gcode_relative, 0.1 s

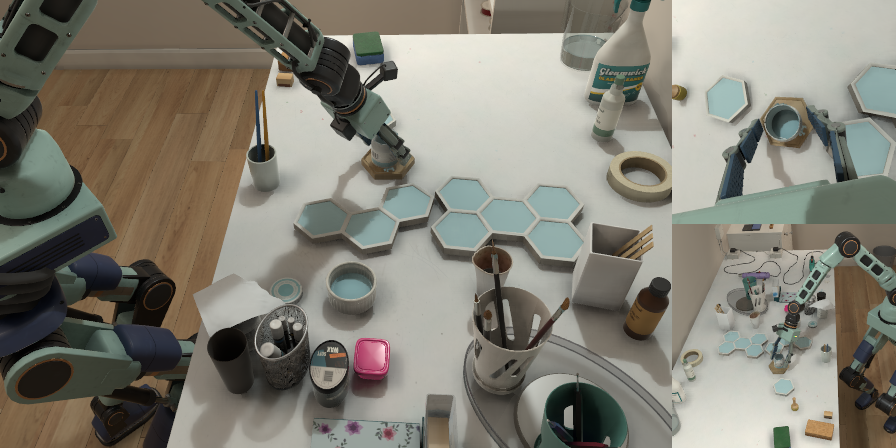R 592 -230 49, 50 5 -87, 9 -100 0, 78. Camera -31 -886 800, 41 55 -73, 76 -65 -6

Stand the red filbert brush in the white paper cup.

G91 G1 X-3.6 Y-0.7 Z9.5
